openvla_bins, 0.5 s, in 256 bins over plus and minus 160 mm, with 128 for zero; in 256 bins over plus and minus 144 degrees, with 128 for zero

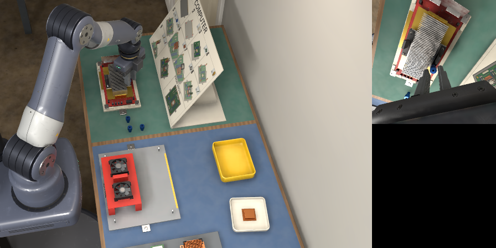R -191 -154 1836, -6 60 80, 57 -64 52, 20. Base. Camera 2269, 6 -59 -80

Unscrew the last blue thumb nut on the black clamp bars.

124 129 127 125 162 174 47 128 128 128
